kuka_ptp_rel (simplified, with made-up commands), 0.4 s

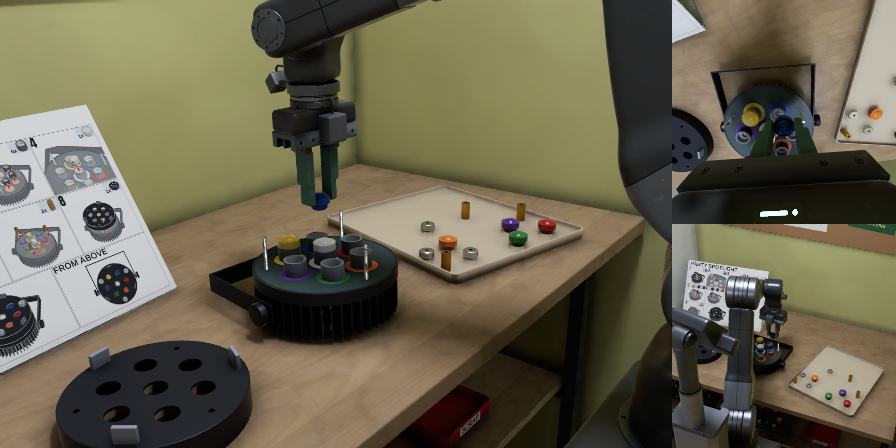R joints -15 29 80 0 71 20, 551 62 148, 0 -1 -100, -8 -100 1, 28. Torso joints 401. Base. Camera -49 677 414, 64 -69 -34, -74 -67 -4

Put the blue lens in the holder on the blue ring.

PTP_REL {A1 -1.11, A2 1.49, A3 2.54, A4 -0.01, A5 -4.03, A6 1.12}
GRIP(0.2)
